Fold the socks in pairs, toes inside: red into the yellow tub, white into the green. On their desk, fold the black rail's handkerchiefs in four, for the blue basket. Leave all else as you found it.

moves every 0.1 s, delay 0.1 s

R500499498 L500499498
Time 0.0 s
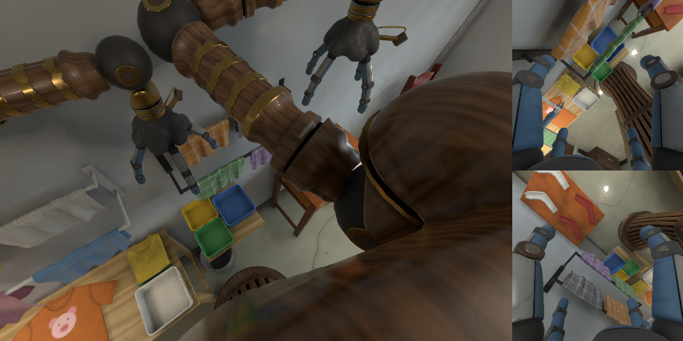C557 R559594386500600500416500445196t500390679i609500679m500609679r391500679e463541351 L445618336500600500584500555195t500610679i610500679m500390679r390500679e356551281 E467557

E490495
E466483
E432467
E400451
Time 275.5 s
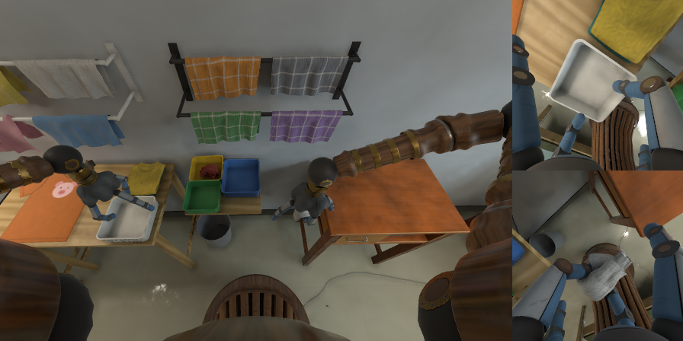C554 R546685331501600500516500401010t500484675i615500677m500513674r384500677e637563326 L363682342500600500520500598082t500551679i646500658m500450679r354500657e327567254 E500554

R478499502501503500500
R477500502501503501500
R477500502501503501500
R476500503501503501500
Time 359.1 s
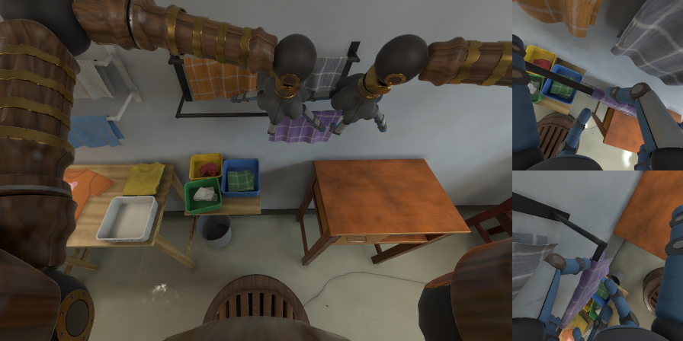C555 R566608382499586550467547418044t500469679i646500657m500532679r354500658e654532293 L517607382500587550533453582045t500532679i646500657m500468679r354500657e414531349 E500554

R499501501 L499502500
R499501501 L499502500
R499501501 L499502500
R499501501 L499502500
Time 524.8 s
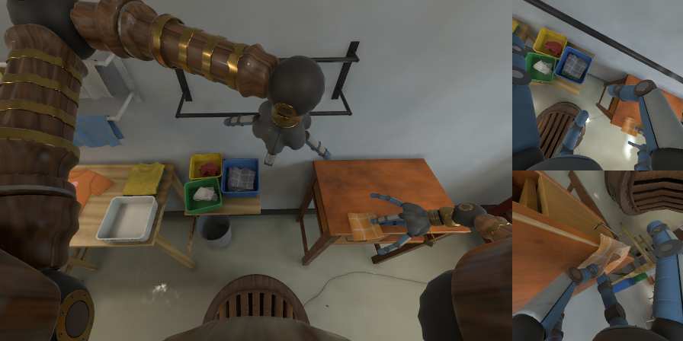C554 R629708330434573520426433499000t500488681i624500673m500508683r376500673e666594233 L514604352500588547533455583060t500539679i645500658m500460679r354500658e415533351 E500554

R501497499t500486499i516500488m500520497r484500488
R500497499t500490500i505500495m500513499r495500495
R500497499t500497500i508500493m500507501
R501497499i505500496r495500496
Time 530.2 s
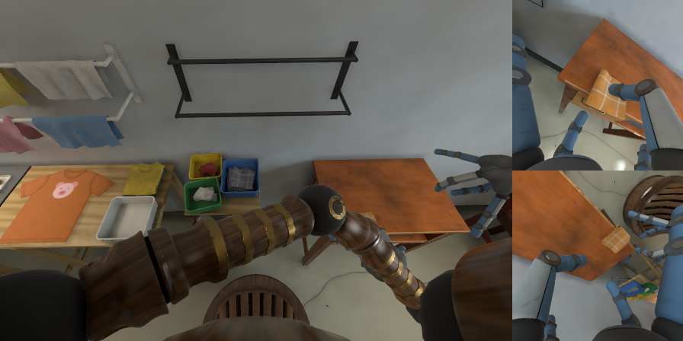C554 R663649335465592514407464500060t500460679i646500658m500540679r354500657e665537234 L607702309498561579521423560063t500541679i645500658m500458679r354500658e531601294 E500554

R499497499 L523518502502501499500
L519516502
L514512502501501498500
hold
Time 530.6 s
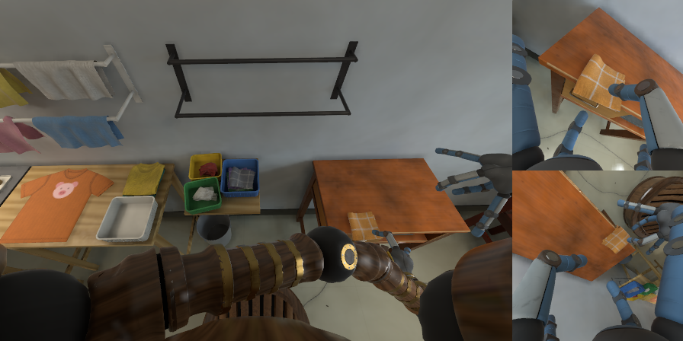C554 R663648336466593514406465500060t500460679i646500658m500540679r354500657e665536234 L618711310498559581521421558063t500541679i645500658m500458679r354500658e535611274 E500555

R498499499500499499500 L501500500
hold
R499499499500500500500
L498499501
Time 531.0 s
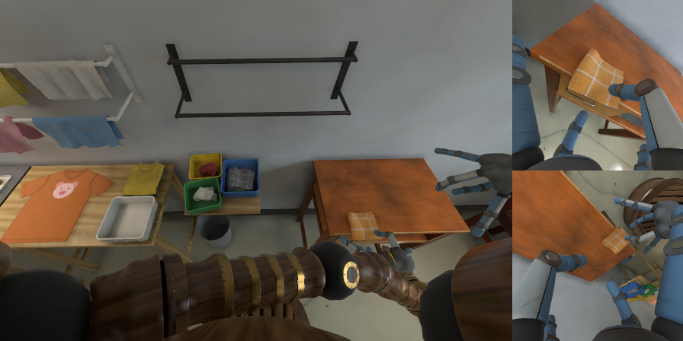C554 R663649336466593514406466499060t500460679i646500658m500540679r354500657e665536235 L620713310499559581521421557063t500541679i645500658m500458679r354500658e535613269 E500554

L498503503
L497506506
L497507507
R498498499 L499505509
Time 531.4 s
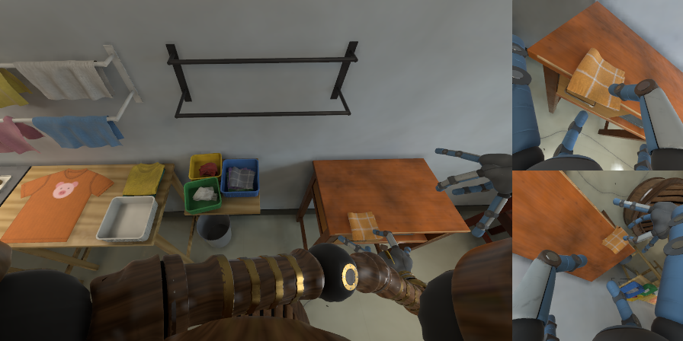C554 R663649336466593514406466499060t500460679i646500658m500540679r354500657e665536235 L620714312499559581520421558063t500541679i645500658m500458679r354500658e534615269 E500554

L498504510
L497502511
L497500511
L498499511
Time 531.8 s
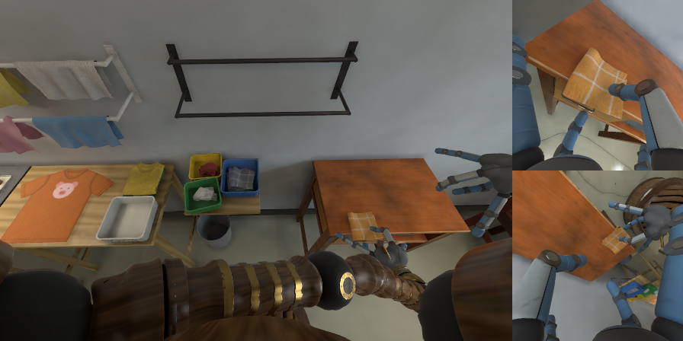C554 R663648336466593514406466499060t500460679i646500658m500540679r354500657e665536235 L620717317499559581521421558063t500541679i645500658m500458679r354500658e533618266 E500555

R499499499 L497499510
L497498507
L497498504
hold
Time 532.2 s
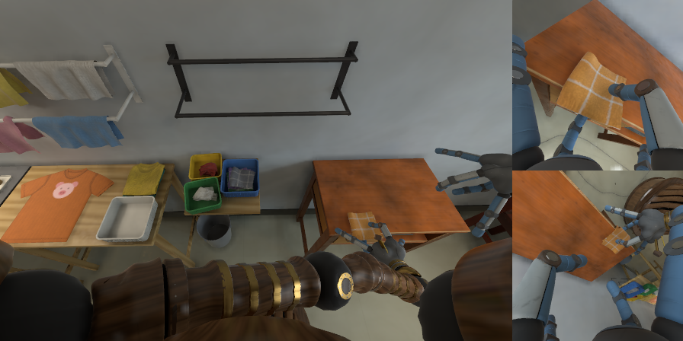C554 R663648336466593514406466499060t500460679i646500658m500540679r354500657e665536234 L620717321499559581521421558063t500541679i645500658m500458679r354500658e533619265 E500554

hold
hold
hold
L496496497t500498500m500502500
L496495496499499499500t500495500m500505500
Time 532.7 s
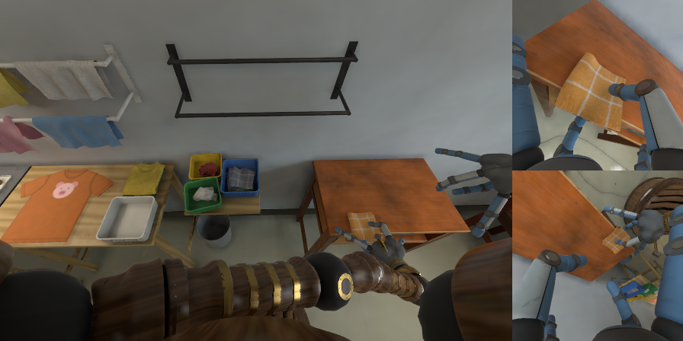C554 R663648336466593514406466499060t500460679i646500658m500540679r354500657e665536234 L620718322499559581520421558063t500541679i645500658m500458679r354500658e533619265 E500554

L497495497t500495500m500505500
L497495496500500500500t500495500m500505500
L497495496t500495500m500505500
L497495497t500495500m500505500
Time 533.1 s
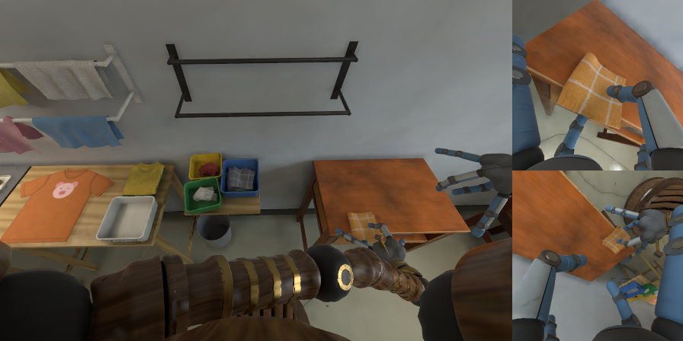C554 R663648336466593514406466499060t500460679i646500658m500540679r354500657e665536234 L620717320499559581520421558053t500536679i645500658m500463679r354500658e533617269 E500554

L497496497t500495500m500505500
L498497497t500495500m500505500
L498497496t500495500m500505500
L498496496t500495500m500506500
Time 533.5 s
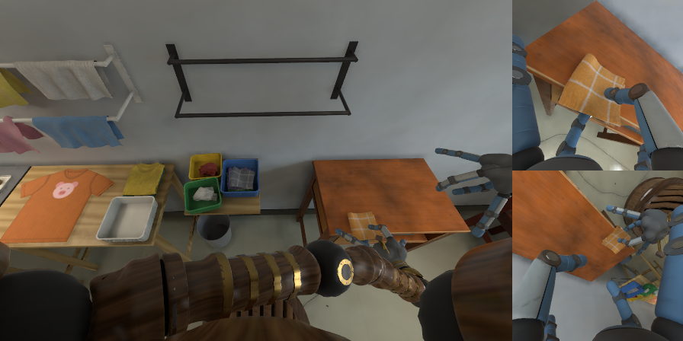C554 R663648336466593514406466499060t500460679i646500658m500540679r354500657e665536234 L620716319499559581520421558041t500530679i645500658m500469679r354500658e533616270 E500555

L498496497t500495500m500506500
L498496498t500495500m500506500
L498496497t500495500m500506500
L498496497t500495500m500506500
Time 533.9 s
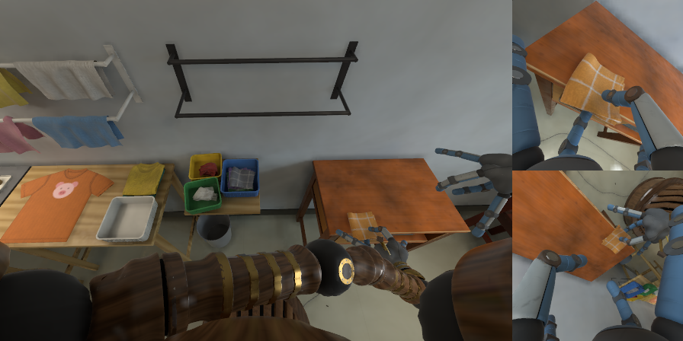C554 R663648336466593514406466499060t500460679i646500658m500540679r354500657e665536234 L620715318499559581520421558029t500523679i645500658m500475679r354500658e533615271 E500554

Lt500495500m500506500
L498496498t500494500m500506500
Lt500494499m500507499
L498496499t500494499m500507499
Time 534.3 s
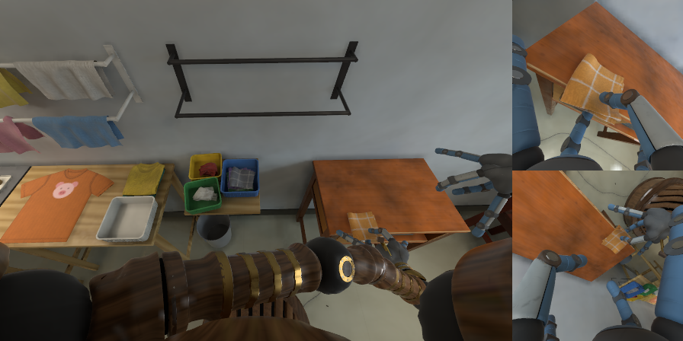C554 R663648336466593514406466499060t500460679i646500658m500540679r354500657e665536234 L620714318499559581520421558016t500517679i645500658m500482680r354500658e534614272 E500554

Lt500495500m500507499
L498497499t500496501m500506500
L497497498t500496500m500505500
Lt500494500m500506501
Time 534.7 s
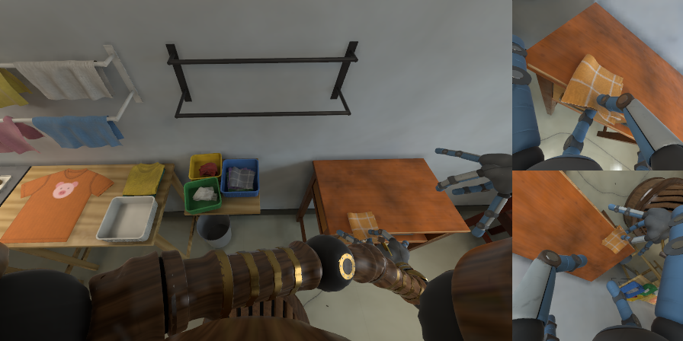C554 R663648336466593514406466499060t500460679i646500658m500540679r354500657e665536234 L620713317499559581520421558002t500511679i645500658m500489679r354500658e534613273 E500554

L498497499t500493499m500508500
L498497500t500492500m500509499
Lt500492497m500511496
Lt500488493i496500504m500518492r503500502
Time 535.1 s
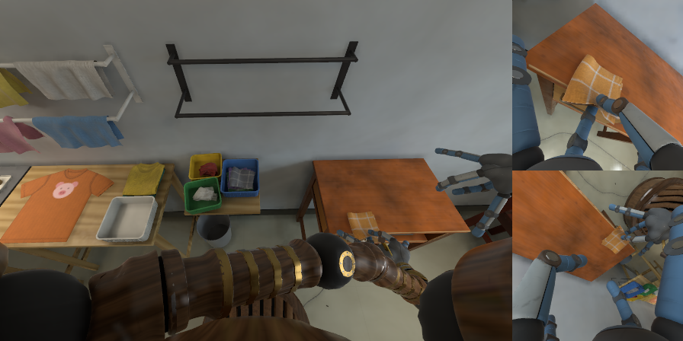C554 R663648336466593514406466499060t500460679i646500658m500540679r354500657e665536234 L620713317499559581520421558000t500509682i645500658m500490684r354500658e534613274 E500554

Lt500484489i492500506m500525487r507500506
Lm500525487r508500506
Li492500506r508500506
Li492500506r508500506
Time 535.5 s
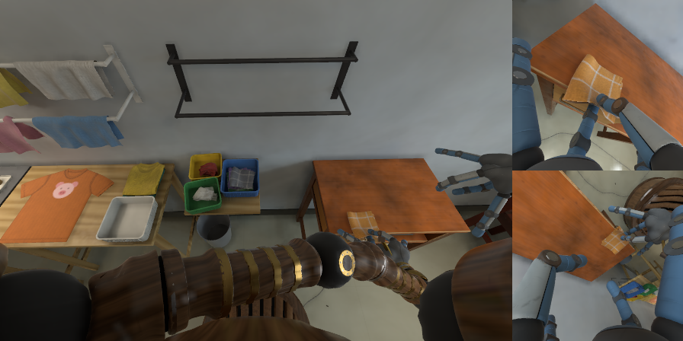C554 R663648336466593514406466499060t500460679i646500658m500540679r354500657e665536234 L620712317499559581520421558000t500511682i638500664m500492683r360500662e534613274 E500554

Li492500505r508500505
L497498499i492500505r508500505
Li492500505r508500505
L498498499i492500505r508500505
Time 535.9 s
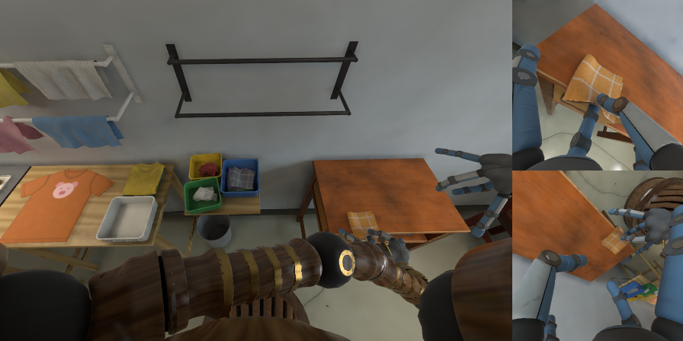C554 R663648336466593514406466499060t500460679i646500658m500540679r354500657e665536234 L619712317499559581520421558000t500511682i629500670m500493683r370500669e534613275 E500554

Li491500505r509500505
Li493500504r508500504
L498493500498500500500i494500503r506500503
L498483501496499499500r505500502
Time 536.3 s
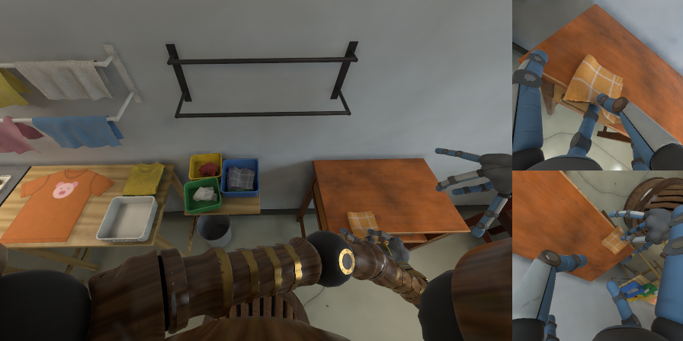C554 R663648336466593514406466499060t500460679i646500658m500540679r354500657e665536234 L619712317499559581520421558000t500511682i620500675m500493683r380500675e534612275 E500554

L498475504494498498500
L496474505493498498500i498500500
L495473506492498498500
L494471507492497497500
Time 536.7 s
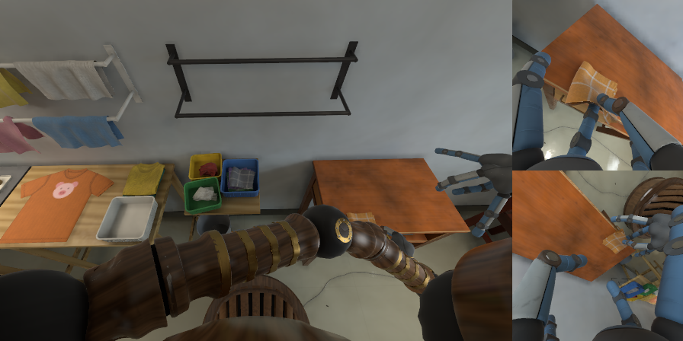C554 R663649336466593514406466499060t500460679i646500658m500540679r354500657e665536234 L619704318499565576517425564000t500511682i616500677m500493683r385500677e533603289 E500554

L494470509492496497500
L493470510492496498500
L491471511492496497500
L489473511492497497500
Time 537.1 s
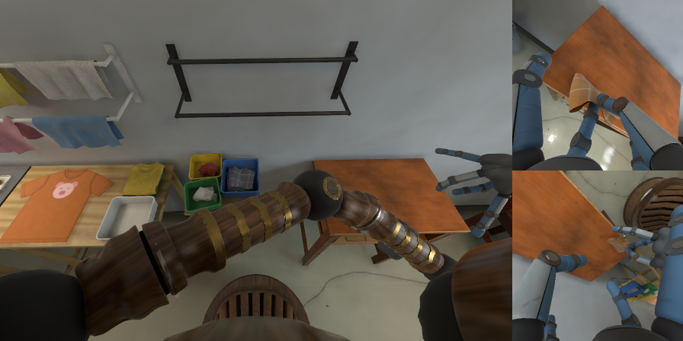C554 R663648335466593514406466499060t500460679i646500658m500540679r354500657e665536234 L617692322499574567511433574000t500511682i615500677m500493683r385500677e528593304 E500554

L486476511493497498500
L484479510495497499500
L480482508496498499500
L477482508497498499500
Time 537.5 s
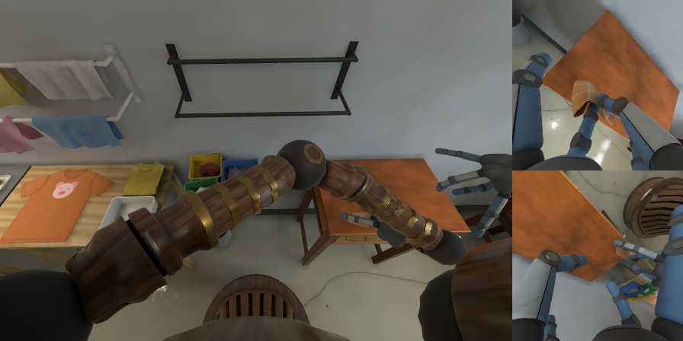C554 R663648335466593514406466499060t500460679i646500658m500540679r354500657e665536234 L611682326500580559506441580000t500511682i615500677m500493683r385500677e520586317 E500554

L472483508497498499500e481486523
L468484508497498499500
L465485508497498500500
L463487508497498500500
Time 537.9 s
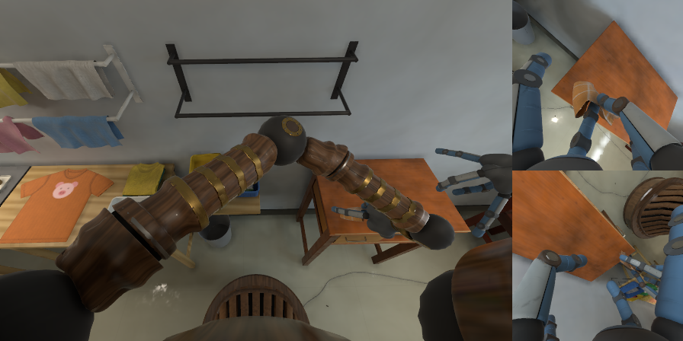C554 R663648335466593514406465499060t500460679i646500658m500540679r354500657e665536234 L600675330500583556503444583000t500511682i615500677m500493683r385500677e509579330 E500554

L462488508497498500500
L462490509496498500500
L463491510497498500500
L464492510498499500500
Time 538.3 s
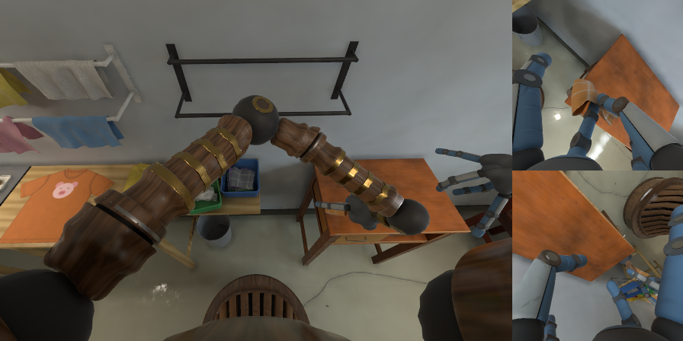C554 R664648335466593514406465499060t500460679i646500658m500540679r354500657e665536234 L584670334500586552500448586000t500511682i615500677m500493683r385500677e495575341 E500554

L464493511
L464494511499499500500
L465494512
L464494512
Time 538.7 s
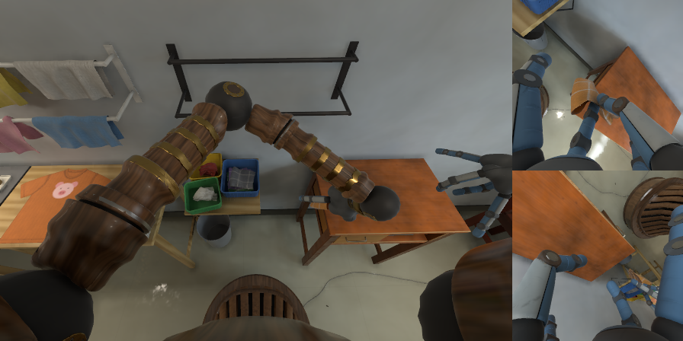C554 R664648335466593514406465499060t500460679i646500658m500540679r354500657e665536234 L569667339500587550499450587000t500511682i615500677m500493683r385500677e480572349 E500554

L464495513499500501500
L464495513
L463495513e469489508
L463495514
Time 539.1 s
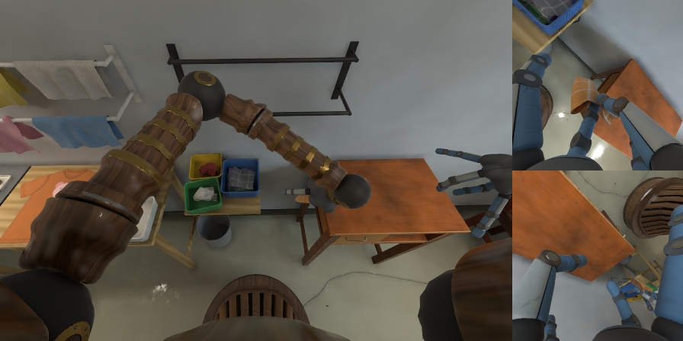C554 R664648335466593514406465499060t500460679i646500658m500540679r354500657e666536234 L554665345500587549499451587000t500511682i615500677m500493683r385500677e465569354 E500555

L464495515
L464496514499499501500
L465496515
L465497515499500500500
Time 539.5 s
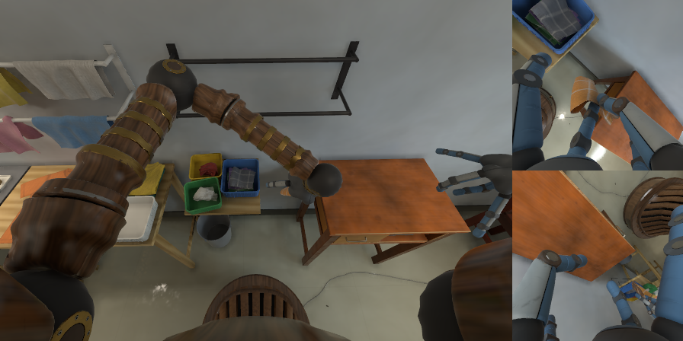C554 R664648335466593514406466499060t500460679i646500658m500540679r354500657e666536233 L538663352500588548499452588000t500511682i615500677m500493683r385500677e449565357 E500555

L465498515
L466498516
L468497516e469490498
L469498516e471489497
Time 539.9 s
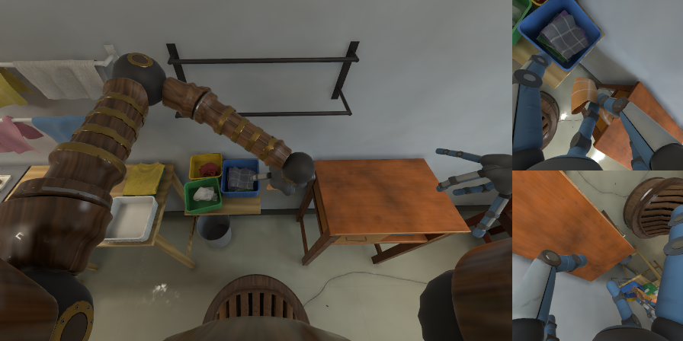C554 R664648335466593514406466499060t500460679i646500658m500540679r354500657e666536233 L523662359500588548499452588000t500511682i615500677m500493683r385500677e432562357 E500554

L469499516499500501500
L469499517
L469499518499499500500
L468499519
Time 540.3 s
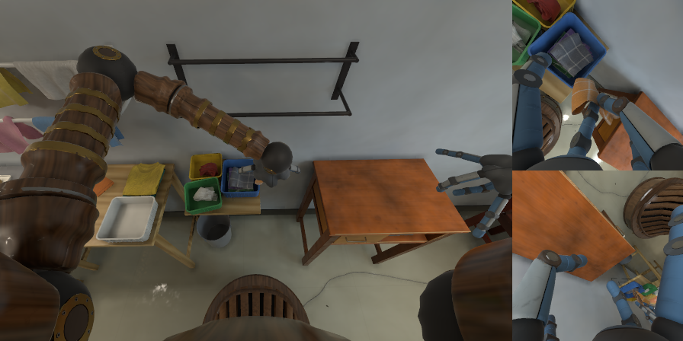C554 R664649335466593514406466499060t500460679i646500658m500540679r354500657e666537233 L510662367499588547500453588000t500511682i615500677m500493683r385500677e418558356 E500554

L468500520499500500500
L469500521e471493491
L471500521e474493491
L473500520e479494492
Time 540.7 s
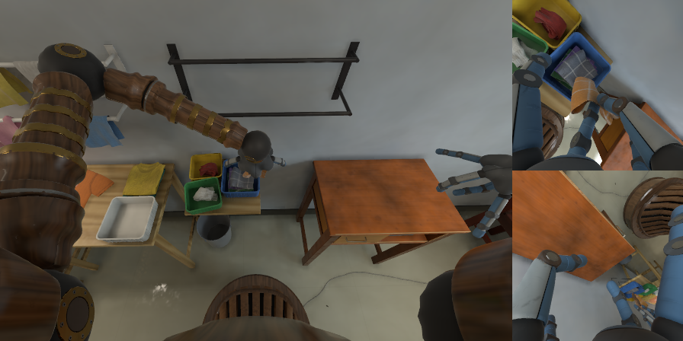C554 R664648335466593514406466499060t500460679i646500658m500540679r354500657e666536233 L497662376499589545499455589000t500511682i615500677m500493683r385500677e404555352 E500554

L476501519499500500500e482495493
L479501519e483496493
L482502518e489499495
L486501516
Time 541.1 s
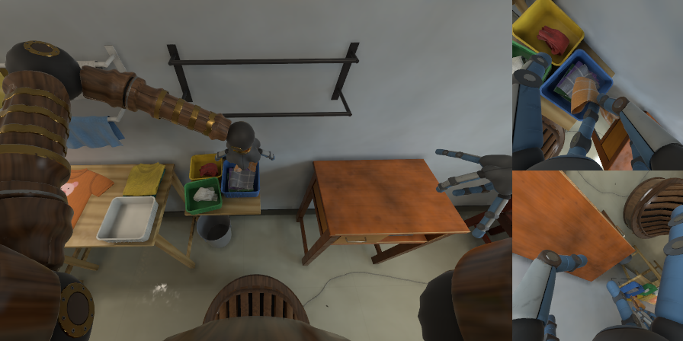C554 R665649335466593514406466499060t500460679i646500658m500540679r354500657e666537234 L487663385499590544499456590000t500511682i615500677m500493683r385500677e394552348 E500554

L490503515500500499500
L492510514
L494515512500500500500
L495521511
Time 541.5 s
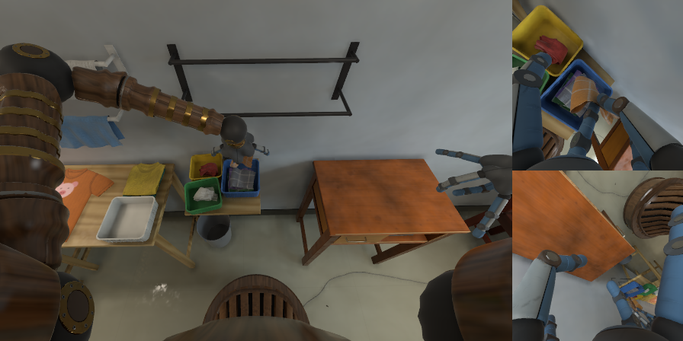C554 R665649335466593514406466499060t500460679i646500658m500540679r354500657e666537234 L482666392500590544499456590000t500511682i615500677m500493683r385500677e391554347 E500554

L497518508
L499508503
hold
hold
